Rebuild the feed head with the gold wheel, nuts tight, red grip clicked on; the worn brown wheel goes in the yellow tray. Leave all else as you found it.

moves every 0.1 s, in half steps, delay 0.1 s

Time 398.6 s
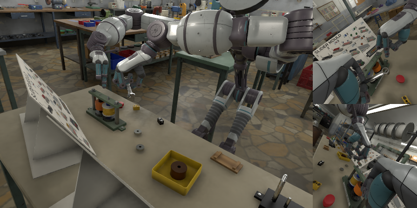C528 R445597473509589456521455413000t530555600i526560654m508555593e466542625 L475591450501600504595498531000t524456632i528428635m509444578e603519407

L439534538498512502500e441526528
L466536520e470528511
L489530505e492520500
L501516496e500508498
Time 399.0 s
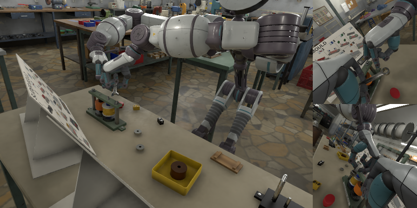C528 R445598473509589456521455413000t530555600i526560654m508555593e466542625 L462597458501600504597498523000t524456632i528428635m509444578e590524413

L503506497500500502500
hold
hold
L500504498498498509500
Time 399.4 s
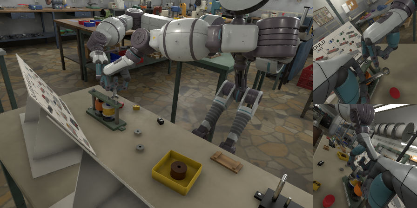C528 R446597473509589456521455413000t530555600i526560654m508555593e466542625 L462599458500600504597499523000t524456632i528428635m509444578e590525413

L501506494497494513500
L504506489498496511500
L504504489
L504504489
